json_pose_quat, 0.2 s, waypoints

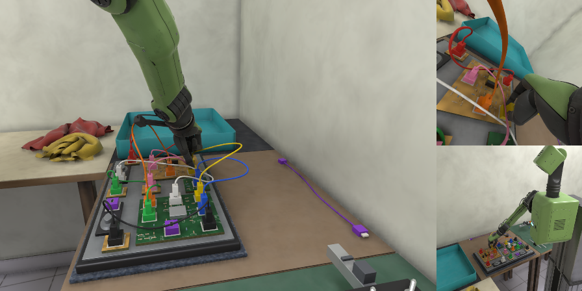R 303 -474 66, 9 -11 -99, 99 6 8, 3, tips 7 36 123, 16 62 126, 7 45 63, -10 43 56. Base. Camera -404 -667 359, 94 15 -32, 15 -99 -1
{"arm": {"position": [0.303, -0.474, 0.066], "rotation": [0.069, 0.684, 0.726, -0.009], "gripper": 0.003, "thumb": [0.007, 0.036, 0.123], "index": [0.016, 0.062, 0.126], "middle": [0.007, 0.045, 0.063], "ring": [-0.010, 0.043, 0.056]}, "base": [0.000, 0.000, 0.000]}

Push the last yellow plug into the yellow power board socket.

{"arm": {"position": [0.301, -0.476, 0.062], "rotation": [0.067, 0.697, 0.714, -0.006], "gripper": 0.000, "thumb": [0.019, 0.073, 0.104], "index": [0.023, 0.025, 0.106], "middle": [0.007, 0.045, 0.065]}, "base": [0.000, 0.000, 0.001]}
